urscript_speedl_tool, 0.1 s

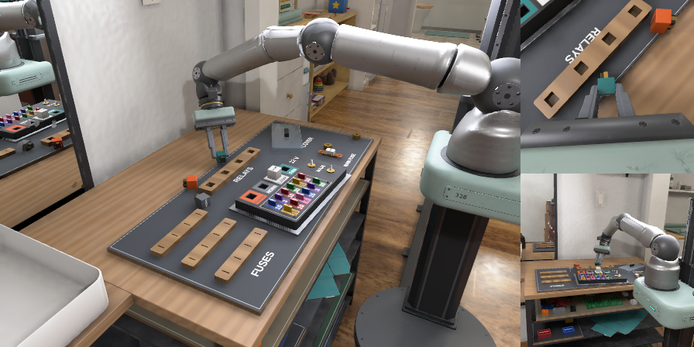R -110 487 974, 18 82 -55, -95 0 -32, 24. Base. Camera 521, 0 49 87, 100 0 0

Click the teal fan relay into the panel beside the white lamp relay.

speedl(in_tool([0.038, 0.003, -0.057, 0.00, 0.00, 0.00]), a=5)
rq_move(255)
set_base([0.000, 0.000, 0.00])
